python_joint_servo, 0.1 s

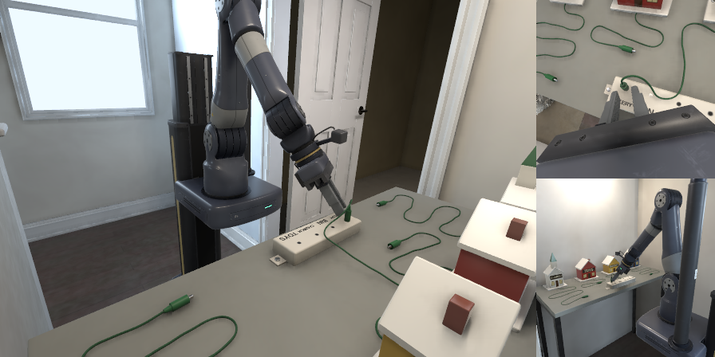R joints 6 19 116 55 25 -85, 479 36 60, 51 30 -81, 53 -85 2, 23. Torso joints 387. Base. Camera 797 -436 309, -73 61 -33, 63 77 3
arm.servo_j([0.101, 0.323, 2.024, 0.966, 0.437, -1.491])
arm.gripper.move(0.023)
torso.move(0.387)
base.move(0.000, 0.000, 0.000)

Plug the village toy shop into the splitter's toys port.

arm.servo_j([0.050, 0.225, 2.070, 0.762, 0.328, -1.451])
